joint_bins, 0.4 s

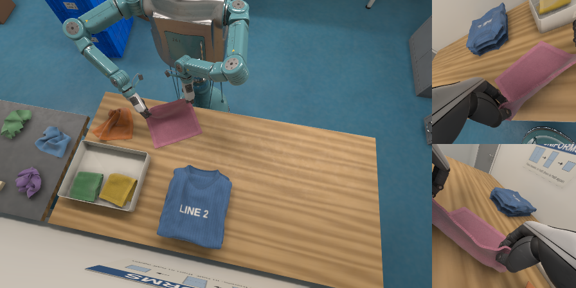R joints 85 55 -106 113 57 -32 43, 454 -150 889, -10 18 -98, 83 56 2, 0, tips 17 44 122, 22 55 125, 5 51 123. L joints 98 13 -115 124 65 -83 151, 328 34 896, -24 -23 -94, -79 -52 33, 0, tips 16 -46 122, 21 -56 125, 3 -53 124. Torso joints 327. Base. Camera 980 336 1982, -36 -8 -93, -20 98 -1

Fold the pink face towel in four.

132 129 119 129 130 133 127 0 128 128 128 128 128 128 128 128 128 125 127 128 129 125 130 129 0 128 128 128 128 128 128 128 128 128 127 128 128 128
